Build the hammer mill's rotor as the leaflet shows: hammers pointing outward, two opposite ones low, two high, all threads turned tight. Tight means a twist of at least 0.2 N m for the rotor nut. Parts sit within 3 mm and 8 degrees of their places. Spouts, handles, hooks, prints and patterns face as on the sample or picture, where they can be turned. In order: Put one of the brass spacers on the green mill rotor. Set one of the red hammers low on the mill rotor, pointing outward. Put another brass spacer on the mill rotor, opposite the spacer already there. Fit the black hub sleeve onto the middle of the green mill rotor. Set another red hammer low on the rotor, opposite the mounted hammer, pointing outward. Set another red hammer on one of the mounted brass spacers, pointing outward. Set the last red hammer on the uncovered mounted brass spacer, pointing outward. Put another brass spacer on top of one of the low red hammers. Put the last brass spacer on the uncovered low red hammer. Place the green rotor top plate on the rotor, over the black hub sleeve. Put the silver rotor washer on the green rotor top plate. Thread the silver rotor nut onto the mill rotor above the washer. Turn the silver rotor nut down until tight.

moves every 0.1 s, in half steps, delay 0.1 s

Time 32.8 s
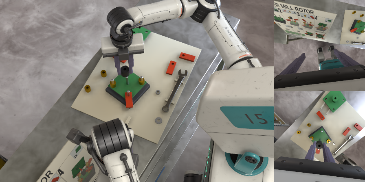C561 R481768424500600500599500511028e545722454 L481718315500600500524500597128e507669247

hold
hold
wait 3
R500506498
R500512498
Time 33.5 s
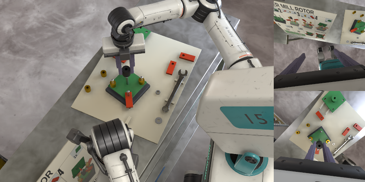C561 R481768424500600500599500511028e546723455 L481718315500600500524500597128e507669247

R500514500
R500516502
R500526500
R500536500
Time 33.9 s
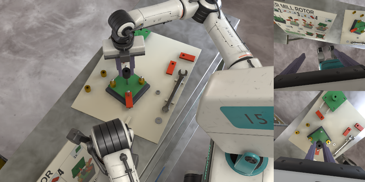C561 R481771424500600500599500511028e546724455 L481718315500600500524500597128e507669247

R500540500
R500538500
R500538500
R500536500
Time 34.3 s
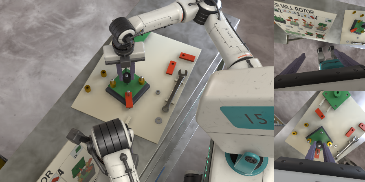C561 R481780424500600500599500511028e547727456 L481718315500600500524500597128e507669247

R500528500
R500516500
hold
hold
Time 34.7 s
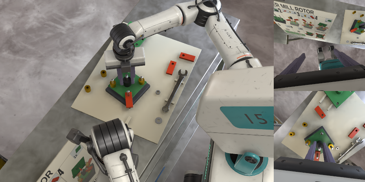C561 R481786424500600500599500511028e548729456 L481718315500600500524500597128e507669247

hold
R500500500500500500510
hold
hold
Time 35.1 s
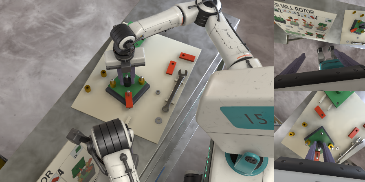C561 R481786424500600500599500511031e548729456 L481718315500600500524500597128e507669247

hold
R500486500
R500460500
R500454500
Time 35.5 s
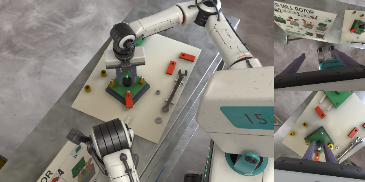C561 R481784424500600500599500511037e548729456 L481718315500600500524500597128e507669247

R500476500
hold
hold
hold
R500478502500502500538
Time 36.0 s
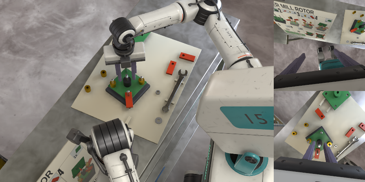C561 R481779424500600500599500511037e547727456 L481718315500600500524500597128e507669247

R497456510500506500500
R491450535500520500500e502476498
R486462563500536500500
R482494579500546500500
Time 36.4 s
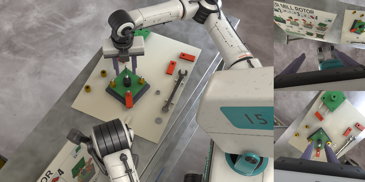C561 R480772427500600500600500504056e547724455 L481718315500600500524500597128e507669247

R480528585500548500500
R480550583500548500500
R482556579502546500500
R485564573502542500500
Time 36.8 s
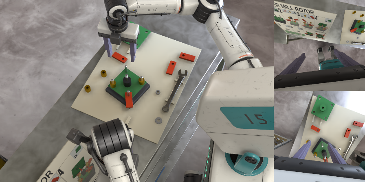C561 R476776445500600499595499468075e548725456 L481718315500600500524500597128e507669247

R486568563502536502500
R489560543502524502500
R494548524502512500500
R497528508
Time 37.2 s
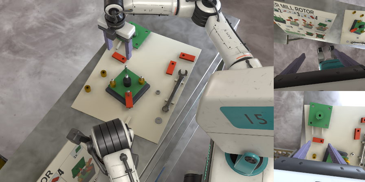C561 R473789458500600500583500445075e548730456 L481718315500600500524500597128e507669247

R500512502500502502500
hold
R500500500500500500500
hold
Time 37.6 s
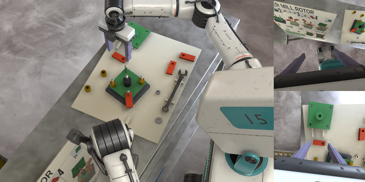C561 R473793460500600500582500442075e548732456 L481718315500600500524500597128e507669247

hold
hold
R500516500
R498530500
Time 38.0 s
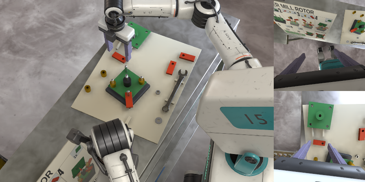C561 R473793460500600500582500442075e548731456 L481718315500600500524500597128e507669247

R500532500
R500522500
R500510500
R500504500
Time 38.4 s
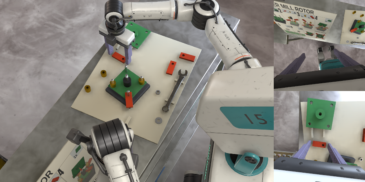C561 R473799459500600500582500443075e548734456 L481718315500600500524500597128e507669247

hold
hold
R500500500500500500478
hold
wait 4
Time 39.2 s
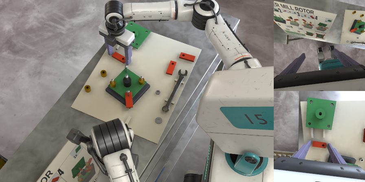C561 R473800459500600500582500443075e548734456 L481718315500600500524500597128e507669247

hold
hold
hold
hold
R500474500500502500500
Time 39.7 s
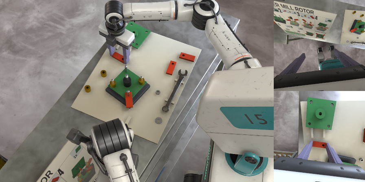C561 R473800459500600500582500443059e548734456 L481718315500600500524500597128e507669247

R502448498500504500500
R505424488500514500500
R508414478500528500500
R513422465500548500500e504470500
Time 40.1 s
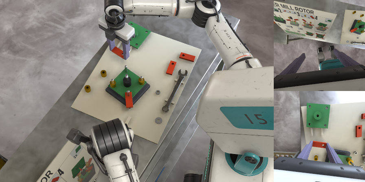C561 R473787458500600500577500436059e548731456 L481718315500600500524500597128e507669247

R517440451500564500500e506472500
R522462443500576500500
R522480441498580500500
R517500453498564498500
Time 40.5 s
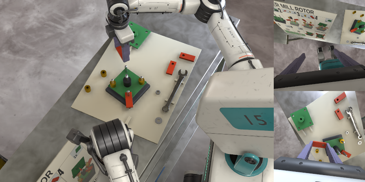C561 R477776447499600501537501407059e550726457 L481718315500600500524500597128e507670247

R512512469498544498500
R505512482500524500500
R502504494500510500500
R500500498
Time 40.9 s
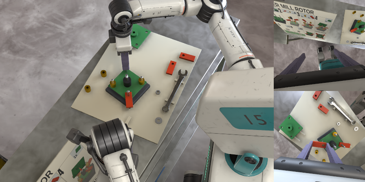C561 R480778441500600500509500400059e551726457 L481718315500600500524500597128e507670247

hold
hold
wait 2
R500506500
R500512500
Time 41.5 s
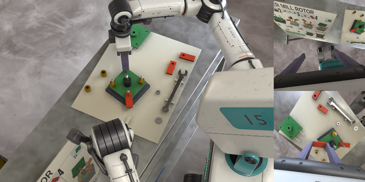C561 R479778441500600500508500400059e551726457 L481718315500600500524500597128e507670247

R500516502
R500518500
R500522500
R500526500
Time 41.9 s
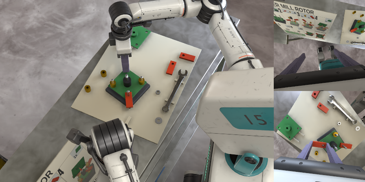C561 R479782441500600500508500400059e551727457 L481718315500600500524500597128e507670247

R500530500
R500530500
R500522500
R500514500
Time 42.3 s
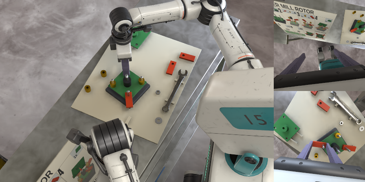C561 R479788441500600500508500400059e552729458 L481718315500600500524500597128e507670247

R500506500
hold
hold
R500502500500500500510
R500502500500500500509
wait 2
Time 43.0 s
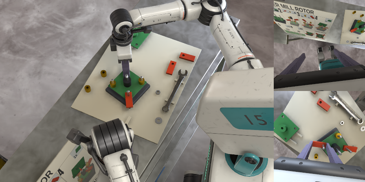C561 R479789441500600500508500400059e552730458 L481718315500600500524500597128e507670247

hold
hold
R500488500
R500470500
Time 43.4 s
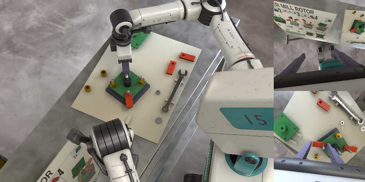C561 R480789441500600500508500400068e552730458 L481718315500600500524500597128e507670247

R500466500
hold
hold
hold
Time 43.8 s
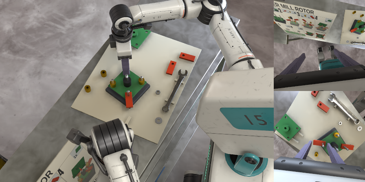C561 R480784441500600500508500400068e552729458 L481718315500600500524500597128e507670247

R500500500
R500496500500500500473
R500478500
R504458500
R528452508500506500500
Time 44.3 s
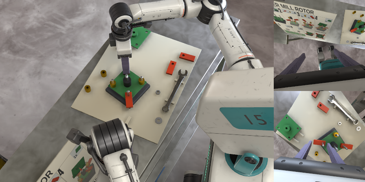C561 R480781441500600500508500400068e552728457 L481718315500600500524500597128e507670247

R555460516500512500500
R575488523500516500500
R584514526500520500500e587510518
R588526526500520500500e595512513
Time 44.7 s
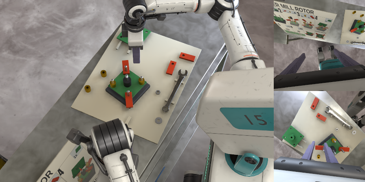C561 R492775445499600500499500400041e561727460 L481718315500600500524500597128e507670247

R588528526500520498500
R588528526498520498500
R588528526498518498500
R588526526500518498500
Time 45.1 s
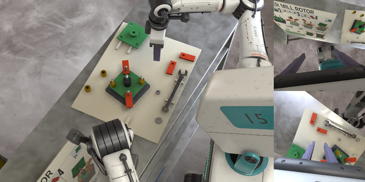C561 R512782450499600500483500401041e582730461 L481718315500600500524500597128e507669247

R588526526500520500500e592514478
R586528526500520500500e592516470
R583530524500518498500e582516468
R561532518500512498500e560512472
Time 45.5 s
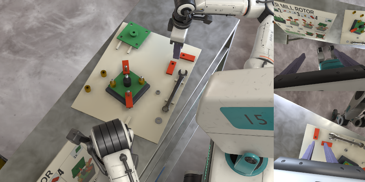C561 R531788456499600500469500405041e603733457 L481718315500600500524500597128e507670247

R537532513500508500500
R518522505
R506510500
R500502500
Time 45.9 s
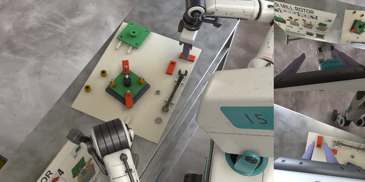C561 R539793458499600500464500407041e613735452 L481718315500600500524500597128e507669247

hold
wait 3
R500516500
R500530500
R502530502
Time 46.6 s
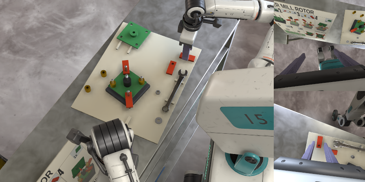C561 R538795458500600500464500407041e613735452 L481718315500600500524500597128e507669247

R502522502500502500500
R500512500
hold
hold
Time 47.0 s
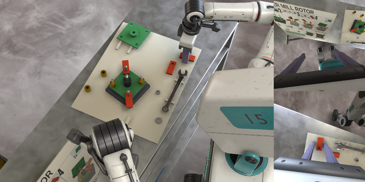C561 R539800458500600500463500407041e614734452 L481718315500600500524500597128e507669247

hold
R500500500500500500478
hold
hold
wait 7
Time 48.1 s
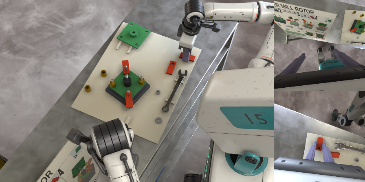C561 R539800458500600500463500407024e614734452 L481718315500600500524500597128e507669247

hold
hold
R489480489500496500500
R473460478500490500500
R451450460500484500500
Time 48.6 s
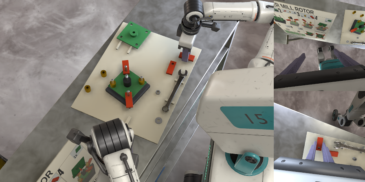C561 R537797457500600500465500406024e613734452 L481718315500600500524500597128e507669247

R434448447500480500500
R426448441500478498500
R424452437498476500500
R422456436498476500500
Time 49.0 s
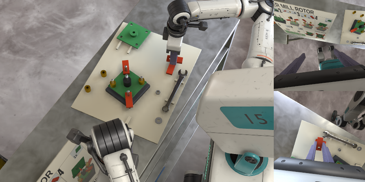C561 R522786445500600500480501402024e597733458 L481718315500600500524500597128e507669247

R422458438500476500500
R420462436500474502500e396476503
R422470436500476502500e400472495
R439490450500480502500
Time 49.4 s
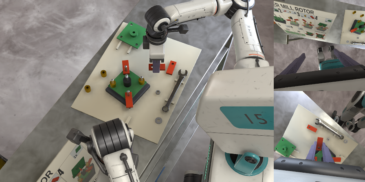C561 R505777431500600500499500400024e574729461 L481718315500600500524500597128e507669247

R460508467500486500500
R479510484
R492504495498498502500
hold
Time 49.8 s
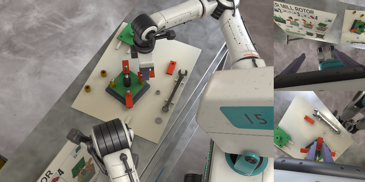C561 R497777425500600500508500400024e561726460 L481718315500600500524500597128e507669247

R500500500
hold
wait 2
R502506500
R500512500
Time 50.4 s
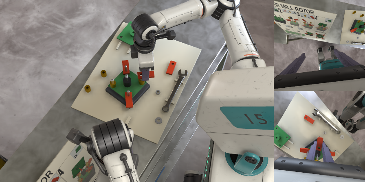C561 R497778425500600500508500400024e562726460 L481718315500600500524500597128e507669247

R500516500
R500516500
R500518500
R500518500
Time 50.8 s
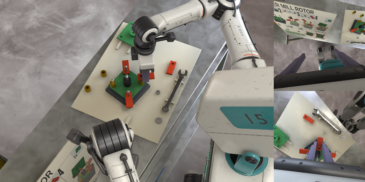C561 R497781425500600500508500400024e562727460 L481718315500600500524500597128e507669247

R500516500
R500512500
R500506500
hold
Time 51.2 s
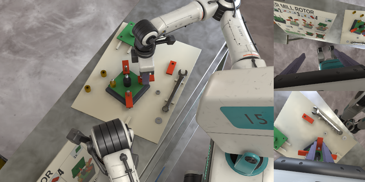C561 R497784425500600500508500400024e563728460 L481718315500600500524500597128e507669247

hold
R500502500500500500510
R500502500500500500508
hold
hold
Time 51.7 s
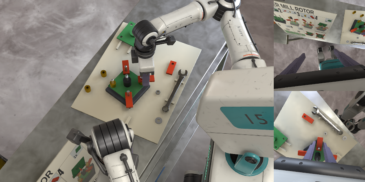C561 R497785425500600500508500400034e563728460 L481718315500600500524500597128e507669247

R500488500
R500470500
R500468498
R500482500
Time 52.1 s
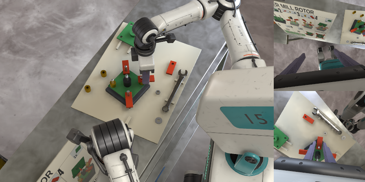C561 R497781425500600500508500400032e563728460 L481718315500600500524500597128e507669247

hold
hold
hold
R511488509500488498500
R525478520500470500500
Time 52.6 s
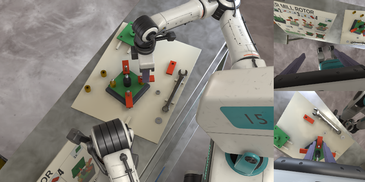C561 R497779425500600500508500400032e562727460 L481718315500600500524500597128e507669247

R542492535500448500500
R557516548502428500500
R562532553500422500500
R562538553500422500500
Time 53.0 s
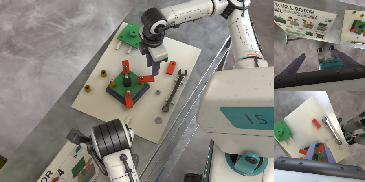C561 R506779432500600500544500410032e573729461 L481718315500600500524500597128e507669247

R560544552500422500500
R557546548500428498500
R544544535502444498500
R529538522502464500500
